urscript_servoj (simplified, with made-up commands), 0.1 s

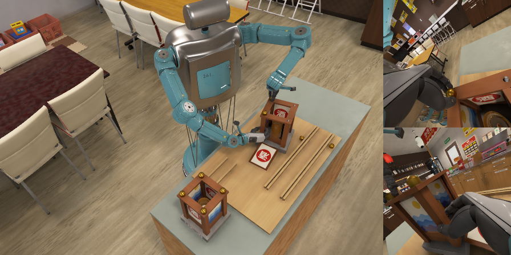R joints 73 9 -120 61 29 34 121, 433 120 932, -56 75 -34, 80 60 -1, 18, tips 16 30 124, 21 62 125, 4 64 126. L joints 106 35 -111 104 118 -104 -143, 357 221 1055, 0 0 -100, 87 -49 0, 18, tips 14 -31 124, 24 -64 125, 6 -63 125. Torso joints 381. Base. Camera 1279 -565 2101, -65 22 -73, 42 90 -10
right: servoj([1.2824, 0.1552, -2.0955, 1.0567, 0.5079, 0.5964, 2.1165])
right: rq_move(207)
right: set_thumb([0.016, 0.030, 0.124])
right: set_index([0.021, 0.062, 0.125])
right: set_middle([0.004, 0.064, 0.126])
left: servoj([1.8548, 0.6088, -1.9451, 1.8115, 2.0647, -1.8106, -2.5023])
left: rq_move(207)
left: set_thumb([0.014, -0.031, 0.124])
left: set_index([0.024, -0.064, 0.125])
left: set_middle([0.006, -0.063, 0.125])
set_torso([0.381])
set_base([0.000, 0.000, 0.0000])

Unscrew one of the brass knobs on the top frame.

right: servoj([1.2816, 0.1546, -2.0966, 1.0540, 0.5073, 0.5994, 2.1174])
right: rq_move(246)
right: set_thumb([0.019, 0.050, 0.117])
right: set_index([0.020, 0.048, 0.120])
right: set_middle([0.004, 0.057, 0.123])
left: servoj([1.8427, 0.7069, -1.9419, 1.7477, 2.2074, -1.6893, -2.2010])
left: rq_move(246)
left: set_thumb([0.016, -0.040, 0.121])
left: set_index([0.023, -0.060, 0.124])
left: set_middle([0.006, -0.060, 0.123])
set_base([0.000, 0.000, 0.0002])
